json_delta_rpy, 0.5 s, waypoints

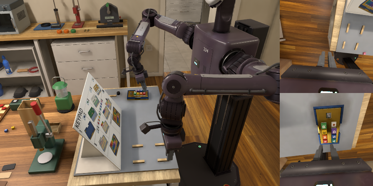R 359 -229 78, -27 7 -96, -26 -97 0, 24. L 450 385 191, 0 0 -100, -18 -98 0, 10. Base. Camera 668 855 800, -20 -81 -56, -96 26 -3

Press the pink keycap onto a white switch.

{"right": {"position": {"x": -10.4, "y": 192.9, "z": 10.2}, "rotation": {"roll": -2.3, "pitch": -8.6, "yaw": 8.6}, "grip": 0.23}, "left": {"position": {"x": 0.5, "y": 1.4, "z": -0.9}, "rotation": {"roll": -0.1, "pitch": 0.0, "yaw": 0.0}}, "base": {"forward": 0.0, "left": -0.1, "turn_left": 0.0}}
